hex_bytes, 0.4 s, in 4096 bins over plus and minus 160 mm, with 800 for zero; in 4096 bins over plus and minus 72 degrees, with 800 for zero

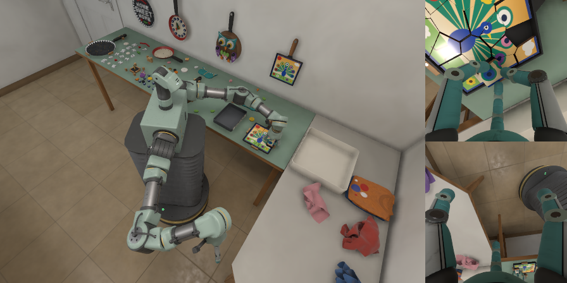R 48 924 192, 0 100 0, -23 0 97, 142, tips 0 -82 147, 71 41 147, -71 41 147. L 449 1084 828, 11 98 16, 53 -20 83, 28, tips 0 17 143, 24 -8 146, -23 -8 146. Base. Camera 1128, 4 80 60, 100 -5 0

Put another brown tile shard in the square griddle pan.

8008008008008008000008008008008008008008008008008067E084685D814810E6F800800800800800800800800800800800800
